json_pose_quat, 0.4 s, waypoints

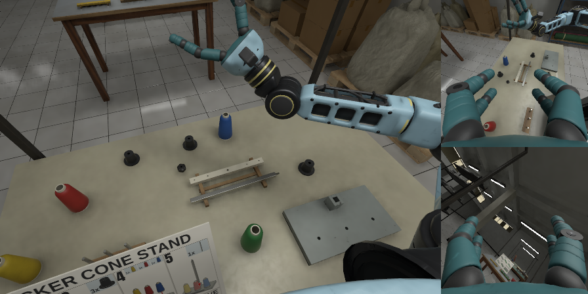R 540 -143 490, 60 56 57, 6 -75 66, 112, tips 19 -66 131, 19 66 131, -19 66 131, -19 -66 131. L 409 182 473, 29 -82 -49, -95 -31 -3, 62, tips 19 39 131, 19 -39 131, -19 -39 131, -19 39 131. Base. Camera 125 -26 638, 59 -22 -78, -35 -94 0
{"right": {"position": [0.540, -0.143, 0.490], "rotation": [0.084, 0.306, 0.346, 0.883], "gripper": 0.112, "thumb": [0.019, -0.066, 0.131], "index": [0.019, 0.066, 0.131], "middle": [-0.019, 0.066, 0.131], "ring": [-0.019, -0.066, 0.131]}, "left": {"position": [0.409, 0.182, 0.473], "rotation": [0.285, 0.695, -0.514, 0.416], "gripper": 0.062, "thumb": [0.019, 0.039, 0.131], "index": [0.019, -0.039, 0.131], "middle": [-0.019, -0.039, 0.131], "ring": [-0.019, 0.039, 0.131]}, "base": [0.000, 0.000, 0.000]}

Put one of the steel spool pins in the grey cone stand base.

{"right": {"position": [0.580, -0.134, 0.387], "rotation": [-0.088, 0.546, 0.325, 0.767]}, "left": {"index": [0.019, -0.040, 0.131], "middle": [-0.019, -0.040, 0.131], "ring": [-0.019, 0.040, 0.131]}}
